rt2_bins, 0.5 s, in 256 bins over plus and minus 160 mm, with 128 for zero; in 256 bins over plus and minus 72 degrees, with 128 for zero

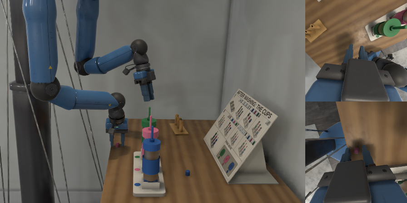R 239 84 23, -6 29 -96, 97 22 1, 37. L 370 126 232, 24 -8 -97, -42 -91 -3, 21. Base. Camera 607 -1188 586, -16 95 -27, 98 17 3

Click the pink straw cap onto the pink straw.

0 128 130 124 127 128 128 234 128 128 128 128 128 128 199 128 128 128
